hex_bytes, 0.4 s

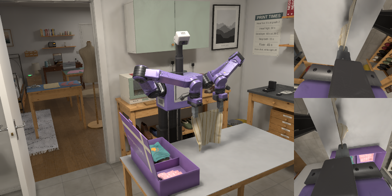R 286 520 1381, 4 100 2, 43 0 -90, 2. L 475 520 1470, 7 100 3, -43 0 90, 2. Base. Camera 786, -1 27 96, 100 5 0

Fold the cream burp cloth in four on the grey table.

800800800800800800FFF7FB7FD7FE800800800FFF800800800
